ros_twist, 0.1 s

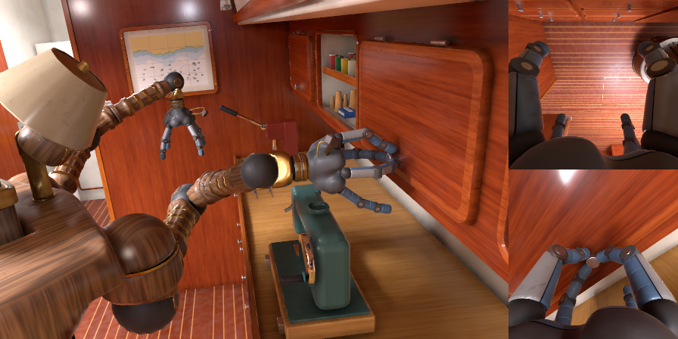R 555 -521 1320, 70 -71 -1, -1 1 -100, 120, tips 0 -22 179, 19 3 174, 0 118 175, -21 3 175. L 780 468 1148, 0 0 -100, 0 -100 0, 195, tips 0 110 179, 110 0 179, 0 -110 179, -110 0 179. Camera -249 -853 1618, 70 63 -34, 65 -76 -8

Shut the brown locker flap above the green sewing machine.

right_twist: {linear: {x: 0.000, y: 0.001, z: 0.000}, angular: {x: 0.00, y: 0.00, z: 0.00}}
right_gripper: {position: 0.132}
right_thumb: {thumb_x: 0.000, thumb_y: 0.000, thumb_z: 0.000}
right_index: {index_x: 0.000, index_y: 0.000, index_z: 0.000}
right_middle: {middle_x: 0.000, middle_y: 0.000, middle_z: 0.000}
right_ring: {ring_x: 0.000, ring_y: 0.000, ring_z: 0.000}
left_twist: {linear: {x: -0.001, y: 0.001, z: 0.000}, angular: {x: 0.00, y: 0.00, z: 0.00}}
left_gripper: {position: 0.195}
left_thumb: {thumb_x: 0.000, thumb_y: 0.000, thumb_z: 0.000}
left_index: {index_x: 0.000, index_y: 0.000, index_z: 0.000}
left_middle: {middle_x: 0.000, middle_y: 0.000, middle_z: 0.000}
left_ring: {ring_x: 0.000, ring_y: 0.000, ring_z: 0.000}
